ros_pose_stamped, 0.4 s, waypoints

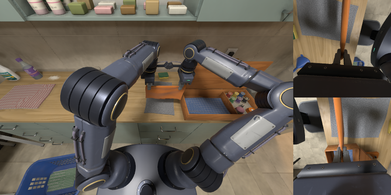R 453 -201 221, 0 0 -100, 100 0 0, 6. L 453 -16 222, 0 0 -100, -100 0 0, 9. Base. Head 0 53. Camera 47 -1 651, 61 0 -80, 0 -100 0
right_pose: {position: {x: 0.4531, y: -0.2008, z: 0.2214}, orientation: {x: 0.706, y: 0.708, z: -0.001, w: 0.000}}
right_gripper: {position: 0.0064}
left_pose: {position: {x: 0.4527, y: -0.0155, z: 0.2217}, orientation: {x: 0.707, y: -0.707, z: 0.001, w: 0.001}}
left_gripper: {position: 0.0087}
base: {forward: 0.0000, left: 0.0000, turn_left: 0.000}
head: {pan: 0.001, tilt: 0.919}

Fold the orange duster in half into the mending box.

right_pose: {position: {x: 0.4531, y: -0.1986, z: 0.2218}, orientation: {x: 0.707, y: 0.708, z: -0.001, w: 0.000}}
right_gripper: {position: 0.0067}
left_pose: {position: {x: 0.4527, y: -0.0131, z: 0.2217}, orientation: {x: 0.710, y: -0.704, z: -0.001, w: -0.002}}
left_gripper: {position: 0.0076}
base: {forward: 0.0000, left: -0.0093, turn_left: 0.000}
